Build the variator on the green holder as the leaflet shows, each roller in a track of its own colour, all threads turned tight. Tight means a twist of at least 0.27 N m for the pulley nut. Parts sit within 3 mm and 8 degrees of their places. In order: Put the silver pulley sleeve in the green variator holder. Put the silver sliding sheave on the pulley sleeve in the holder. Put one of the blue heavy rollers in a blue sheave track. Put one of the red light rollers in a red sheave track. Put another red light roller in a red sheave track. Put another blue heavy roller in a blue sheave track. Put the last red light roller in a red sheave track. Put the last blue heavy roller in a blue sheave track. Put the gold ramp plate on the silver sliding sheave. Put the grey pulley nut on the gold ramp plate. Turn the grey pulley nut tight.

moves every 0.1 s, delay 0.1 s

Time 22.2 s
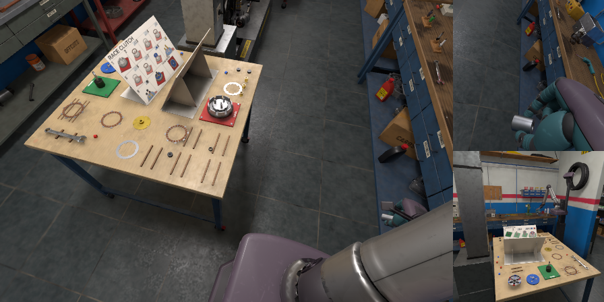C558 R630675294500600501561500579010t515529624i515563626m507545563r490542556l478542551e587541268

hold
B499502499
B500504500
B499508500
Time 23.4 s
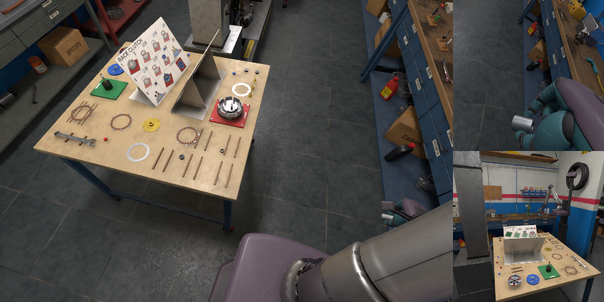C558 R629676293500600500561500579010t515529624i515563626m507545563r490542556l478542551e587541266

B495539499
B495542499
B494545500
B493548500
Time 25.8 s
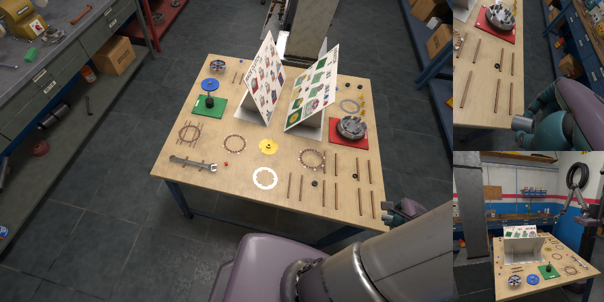C558 R629676293500600500561500579010t515529624i515563626m507545563r490542556l478542551e590541266

B490579500
B489579500
B489578499
R499499499 B490577499
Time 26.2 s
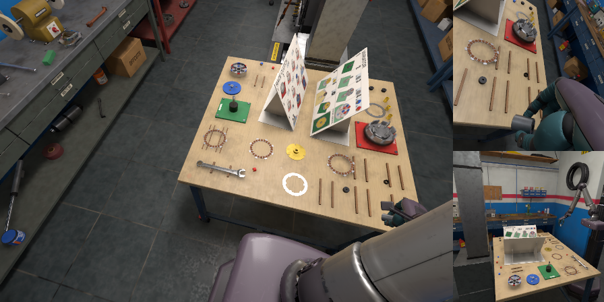C558 R629676293500600500561500579010t515529624i515563626m507545563r490542556l478542551e590541266

Rt502511497r500501500 B490577499
B490577500
B490576500
B491574499
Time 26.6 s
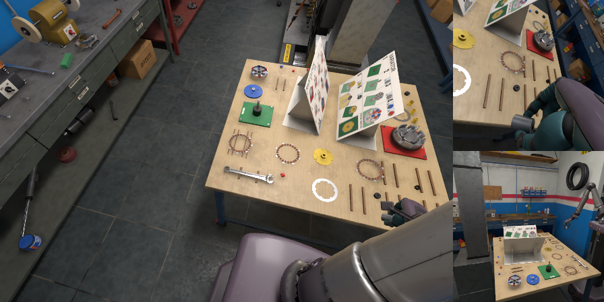C558 R629675293500600500561500579010t516529624i515563626m507545563r490543556l478542551e590541266

B491572499
B491571499
B491570500
B491568500
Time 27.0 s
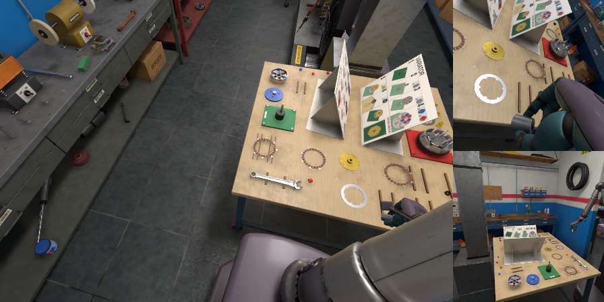C558 R629675293500600500561500579010t516529624i515563625m507545563r490543556l478542551e590541266

B491566500
B492564499
B492562499
B492559500
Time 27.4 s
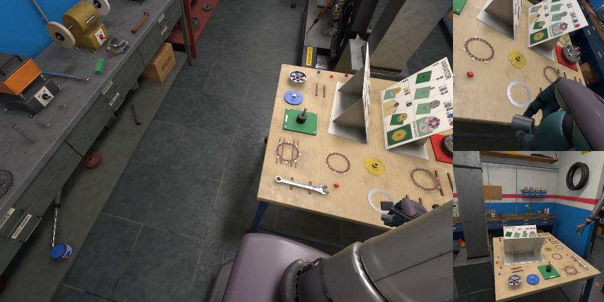C558 R629675293500600500561500579010t516529624i515563625m507545563r490543556l478542551e586541267

B492557500
B493555500
B493552499
B494549499
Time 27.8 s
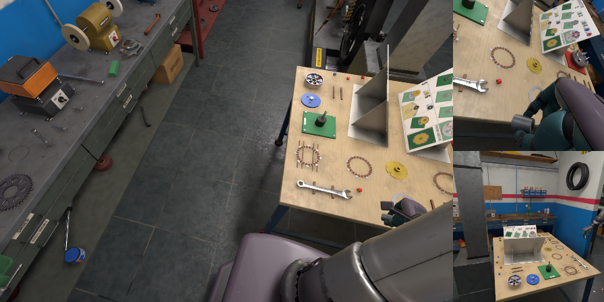C558 R629675293500600500561500579010t516529624i515563625m507545563r490543556l478542551e589541266

B494546500
B495544500
B495541500
B495537499
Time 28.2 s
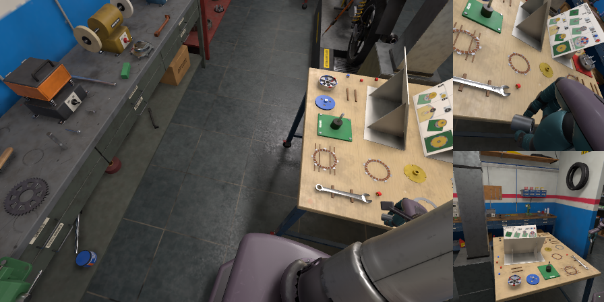C558 R629675293500600500561500579010t516529624i515563625m507545563r490543556l478542551e588541266

B495534500
B496531500
B497528500
B497524500
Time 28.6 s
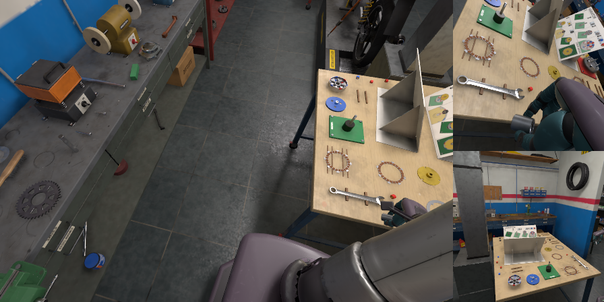C558 R629675293500600500561500579010t516529624i515563625m507545563r490543556l478542551e588541266

B497520500
B497517500
Rt500511497 B498514500
B499510500
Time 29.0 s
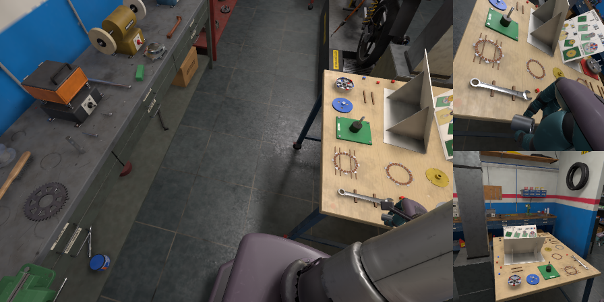C558 R629675293500600500561500579010t516529624i515563625m507545563r490543556l478542551e587541267

B500506500
B500503500
hold
hold
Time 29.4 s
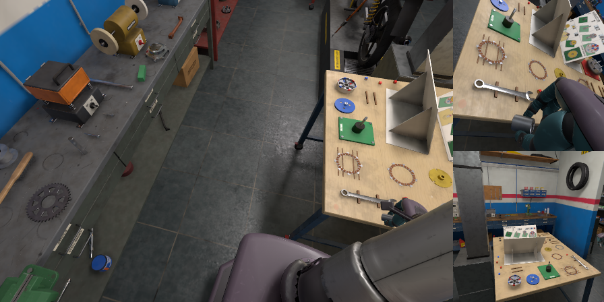C558 R629675293500600500561500579010t515529624i515563626m507545563r490543556l478542551e586541267

hold
B501501499
B503504496
B506508493
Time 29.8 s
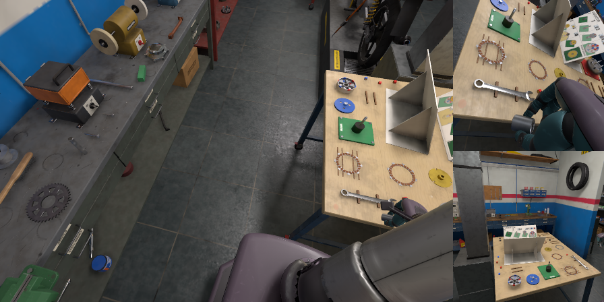C558 R629675294500600500561500579010t515529624i515563626m507545563r490543556l478542551e586541267

B509512489
B511516486
B514519483
B517522480
